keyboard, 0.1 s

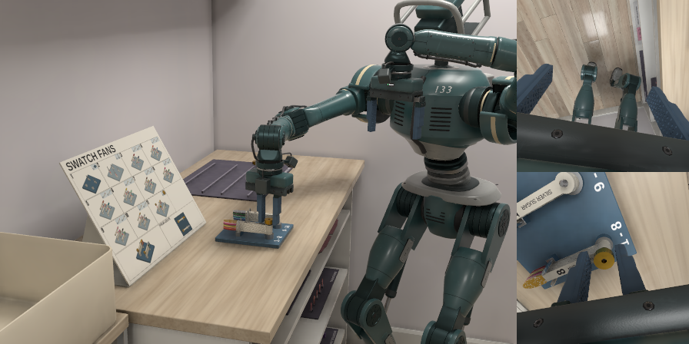R 28 534 1502, -1 100 0, 88 1 -48, 29. L 313 292 1433, 0 100 0, -72 0 70, 110. Base. Camera 1399, 0 26 96, 100 0 0

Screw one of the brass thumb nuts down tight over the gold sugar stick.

R> d1 x11
